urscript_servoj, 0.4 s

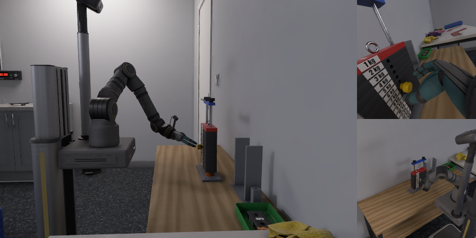R joints -75 44 -35 126 102 -47 53, 467 98 155, 89 2 -46, 2 -100 0, 49, tips 13 9 105, 20 70 105, 5 71 105. Torso joints 528. Base. Camera 332 -1203 438, 5 99 -13, 100 -5 0
servoj([-1.3133, 0.7748, -0.6056, 2.2019, 1.7819, -0.8134, 0.9240])
rq_move(100)
set_thumb([0.013, 0.009, 0.105])
set_index([0.020, 0.070, 0.105])
set_middle([0.005, 0.071, 0.105])
set_torso([0.528])
set_base([0.000, 0.000, 0.0000])

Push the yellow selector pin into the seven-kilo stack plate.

servoj([-1.4466, 0.5274, -0.5663, 2.2836, 1.9127, -1.0121, 0.7716])
rq_move(59)
set_thumb([0.013, 0.001, 0.105])
set_index([0.020, 0.077, 0.106])
set_middle([0.005, 0.077, 0.105])
set_base([0.000, 0.000, -0.0001])
